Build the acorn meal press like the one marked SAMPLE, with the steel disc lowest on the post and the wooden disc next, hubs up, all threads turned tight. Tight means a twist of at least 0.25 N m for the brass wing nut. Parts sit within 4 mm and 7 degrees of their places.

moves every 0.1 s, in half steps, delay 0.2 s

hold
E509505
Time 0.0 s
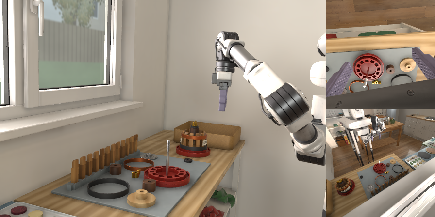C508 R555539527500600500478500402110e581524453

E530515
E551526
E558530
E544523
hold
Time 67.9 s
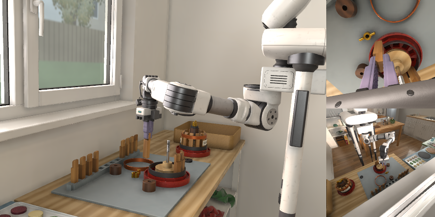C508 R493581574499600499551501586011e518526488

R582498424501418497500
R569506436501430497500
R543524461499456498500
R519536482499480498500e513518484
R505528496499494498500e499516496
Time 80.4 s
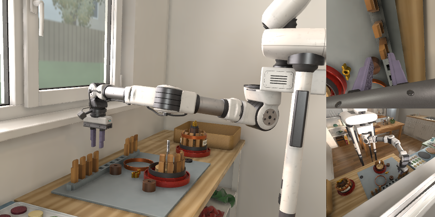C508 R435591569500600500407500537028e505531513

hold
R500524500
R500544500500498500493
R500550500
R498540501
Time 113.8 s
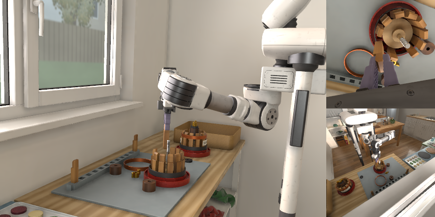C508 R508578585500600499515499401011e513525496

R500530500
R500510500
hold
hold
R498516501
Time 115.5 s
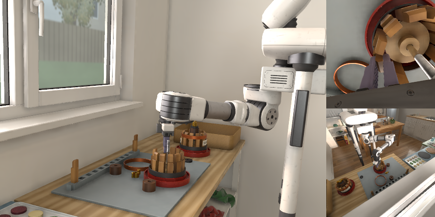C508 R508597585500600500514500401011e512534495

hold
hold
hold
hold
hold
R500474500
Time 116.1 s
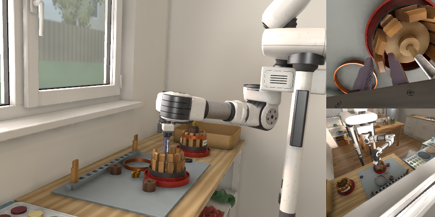C508 R508597585500600500514500401028e512534495

R495448498500498500500
R467440481500488500500
R433452462500476500500
R406476447500466500500
R394498439500462500500
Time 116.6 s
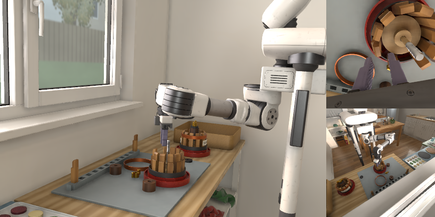C508 R501587581500600500523500403028e514529492

R386508436498460501500
R386510436498460501500
R386508436501460502500
R386508436501460502500
R386510436499460503500
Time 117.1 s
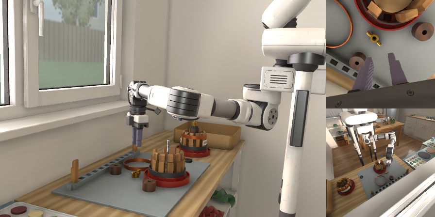C508 R471587564501600500556500417028e517530487

R387510438499460503500
R387510438501460502500
R387508438501460502500
R389508439498460501500
R398508444498464501500
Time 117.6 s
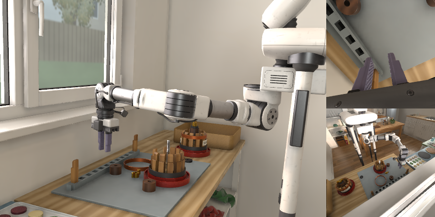C508 R441590547500600501582500443028e513533493

R420506457499472503500
R445504470499480503500
R471502486
hold
hold
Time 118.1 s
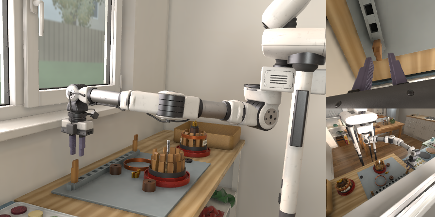C508 R423591536500600500593500463028e507535505

hold
R501522502
R499544503500498500493
R498552501
R500540500
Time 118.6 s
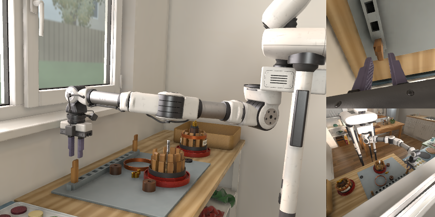C508 R423596537500600500593500463028e507537505

R500524500
R500508500
hold
R500498500500500500479
hold
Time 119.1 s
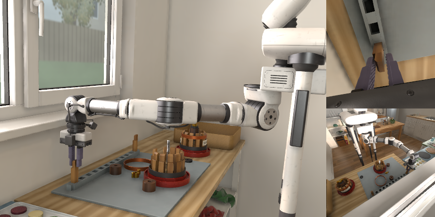C508 R423601537500600500593500464021e507540505

R500500500
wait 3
R500476500
R503450501
R513422506500498500500
R528412510500494500500
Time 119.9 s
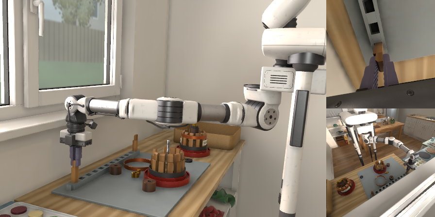C508 R423600537500600500593500464011e507539505

R560434525500488500500
R594470540500482500500
R609490547500478500500
R612494548502476499500
R612494548501476497500
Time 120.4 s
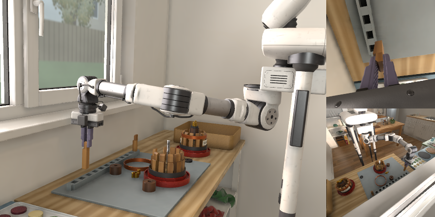C508 R438583543499600499596501474011e514528492

R612494548501478497500
R613496550501478497500e523490471
R613496549502476499500
R613494550502476499500
R612494548499478498500
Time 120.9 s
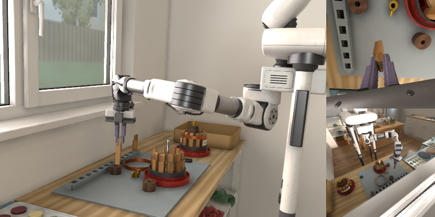C508 R468581556499600499600501495011e522524483

R607498545499478498500
R594506542502480499500
R561524527502488499500
R524536512
R503528503501498497500
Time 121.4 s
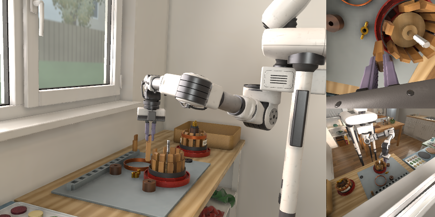C508 R495581567499600499599501514011e523520483

hold
hold
hold
R498518501
R498536501
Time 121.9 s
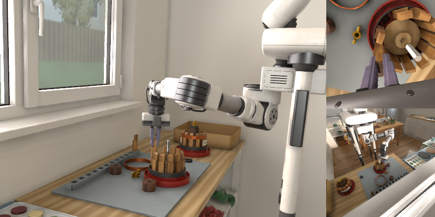C508 R496586568500600499599500515011e523521483

R498540501
R500534500
R500532500
R500530500
R500518500
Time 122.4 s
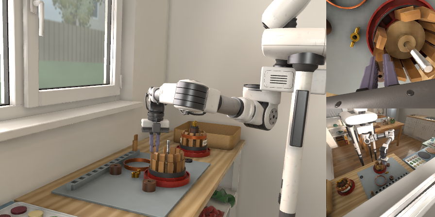C508 R496594568500600499599500515011e521526483

hold
hold
R500500500500500500517
hold
hold
hold
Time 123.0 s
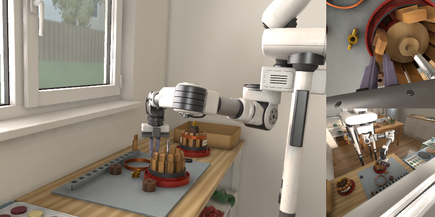C508 R496597568500600499599500515011e521527483

hold
hold
hold
hold
R500476500
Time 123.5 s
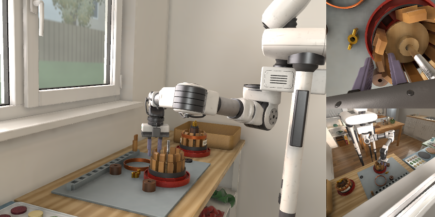C508 R496597568500600499599500515028e521527483

R498452505
R491442532500506500500
R482450563502512499500
R472472591500516500500
R466496609500518500500
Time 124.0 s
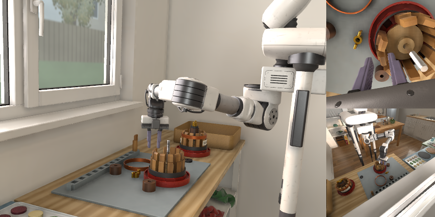C508 R494587574500600500599500511028e518522488

R465508617500520500500
R465510617500520500500
R465510616500522500500
R465512616501522502500
R465512617501520502500
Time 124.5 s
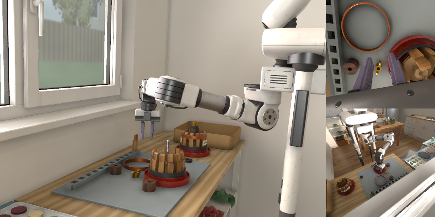C508 R484587604501600499600499493028e505524518

R465510617503520501500
R465510616503520501500
R464510614501520502500
R463510612501520502500
R467510606501518502500
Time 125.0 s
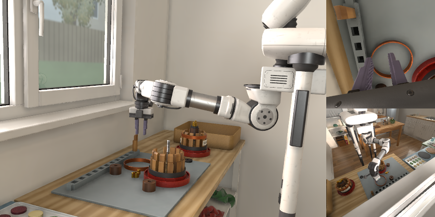C508 R476590632501600500597499476028e503529543

R475510581501514502500
R483506554501510502500
R489502526
R495502509501502502500
hold
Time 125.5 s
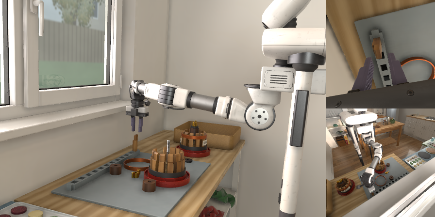C508 R469591654501600500593499463028e510534574

hold
hold
hold
R498522501
R498542501500498500493
R500550500
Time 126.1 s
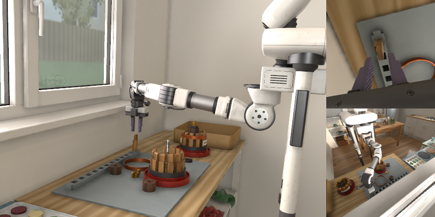C508 R469592654500600500593500463028e509534574

R500540500
R500522500
R500506500
hold
R500500500500500500479
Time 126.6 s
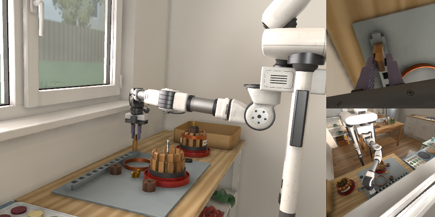C508 R469601654500600500593500464021e509538574

hold
hold
hold
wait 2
R500476500
R501450497
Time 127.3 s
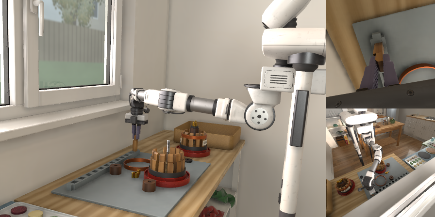C508 R469601654500600500593500464011e509538574

R504422488500502500500
R512412471500506500500
R525436440500514500500
R541470408499520498500
R547490391499522498500
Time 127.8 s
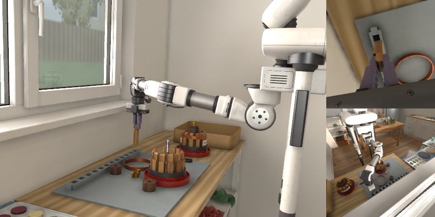C508 R472584648499600500591501459011e507529565

R548494388499522498500
R550496387499524498500
R550494389499524498500
R550494387499522498500
R548494390499522498500e518502385
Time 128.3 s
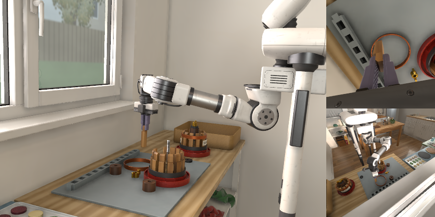C508 R485582619499600500581501441011e503524531

R548494390499524498500
R548496390499524498500
R547498393499522498500
R541506404499520498500
R525524440499512498500
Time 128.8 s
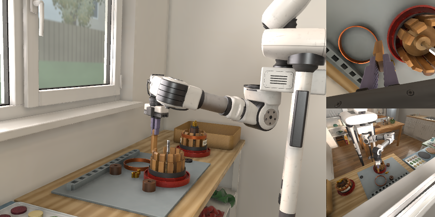C508 R497580590499600501567501426011e511524500

R510536477499506498500
R503528497
R500512500
hold
hold
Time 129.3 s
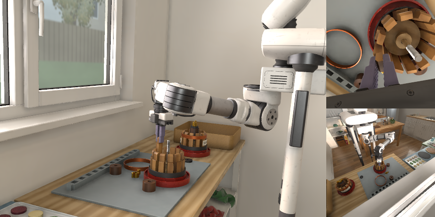C508 R501586582500600500562500422011e514528493

R498518501
R498534501
R498540501
R500536500
R500532500498500501500
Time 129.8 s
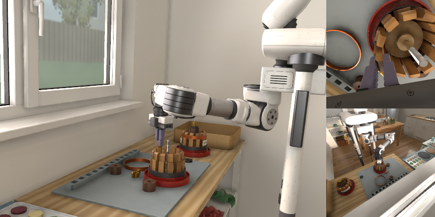C508 R501592582501600501562500422011e514530493

R500528500
R500518500
hold
hold
R500500500500500500517
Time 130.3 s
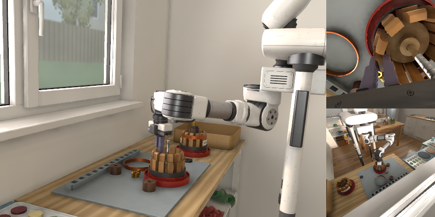C508 R501597582500600500562500422011e513533493

hold
hold
hold
hold
hold
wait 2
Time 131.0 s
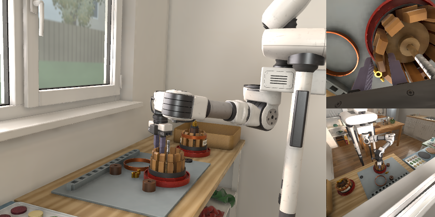C508 R501597582500600500562500422028e513533493

hold
R500472500
R498444505500502500500
R482440531500510500500
R464458562500520500500
R450502585500528500500
R444546596500534500500
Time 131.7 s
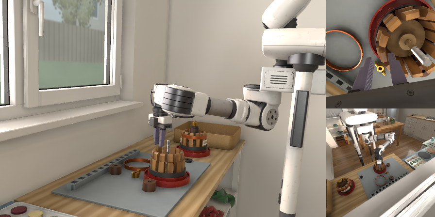C508 R498587586500600500558500419028e511528500

R443568600500536500500
R442572601501534502500
R443570599501534502500
R447566593501532502500
R459554575501526502500
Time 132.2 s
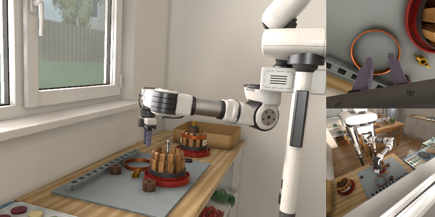C508 R483600611501600499531499405028e502538527

R471538551501518502500
R484518526
hold
hold
hold
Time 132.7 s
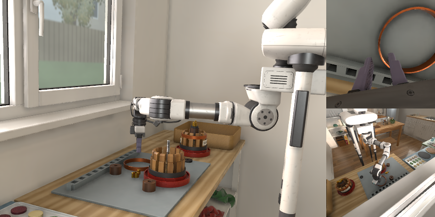C508 R475610626501600499515499401028e501543541

R497526499500500500497
R497548499500500500486
R500554500
R500544500
R500524500
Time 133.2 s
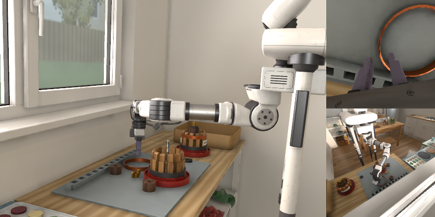C508 R475616626500600500515499401020e501547541

R500508500
hold
R502500499500500500486
hold
R500500500
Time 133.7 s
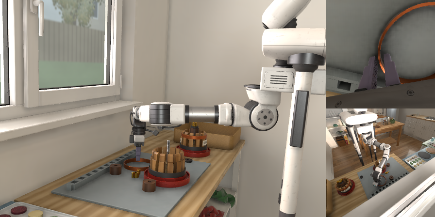C508 R475621626500600500515500401014e501548541

hold
hold
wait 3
R500474500
R500444500
R499408498
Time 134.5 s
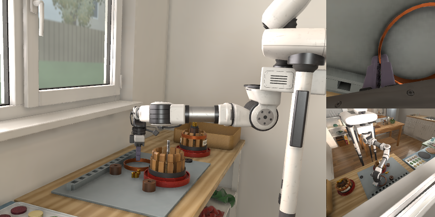C508 R475621626500600500515500401004e501547541

R504384494500500500500
R516376481
R531384464e504446462
R548404442
R563424425
